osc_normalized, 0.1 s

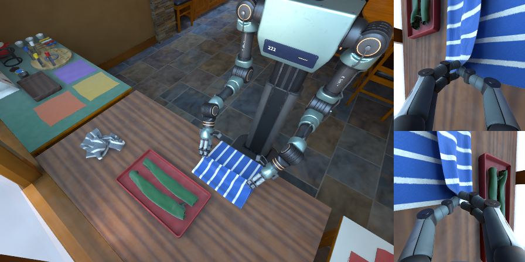R 529 -125 848, 56 33 -76, 80 -1 59, 0, tips 0 -8 144, 12 6 145, -12 9 146. L 530 137 849, 55 -34 -76, -81 1 -59, 0, tips 0 4 142, 12 -6 144, -12 -6 145. Base. Camera 979 168 1724, -49 -38 -78, -61 79 0

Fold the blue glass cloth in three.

[-0.018, 0.002, -0.014, 0.001, -0.005, 0.004, 0.99, 0.000, 0.000, 0.000, 0.000, 0.000, 0.000, 0.000, 0.000, 0.000, -0.025, 0.002, -0.015, 0.000, 0.000, 0.000, 1.00, 0.000, 0.000, 0.000, 0.000, 0.000, 0.000, 0.000, 0.000, 0.000, 0.000, 0.000, 0.000]
